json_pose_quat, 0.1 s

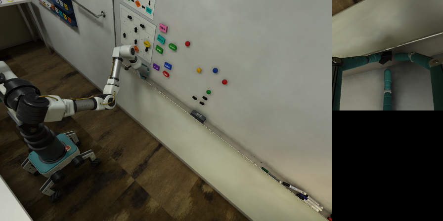R 816 -174 870, 45 -18 -87, 74 63 24, 31, tips 0 -22 200, 19 11 200, -19 11 200. Base. Camera 22 -830 1819, 55 26 -79, 63 -76 19
{"arm": {"position": [0.816, -0.174, 0.870], "rotation": [0.249, 0.429, 0.868, 0.018], "gripper": 0.031, "thumb": [0.000, -0.022, 0.200], "index": [0.019, 0.011, 0.200], "middle": [-0.019, 0.011, 0.200]}, "base": [0.000, 0.000, 0.000]}

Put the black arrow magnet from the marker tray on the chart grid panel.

{"arm": {"position": [0.817, -0.174, 0.865], "rotation": [0.251, 0.429, 0.868, 0.018]}, "base": [0.000, 0.000, -0.001]}
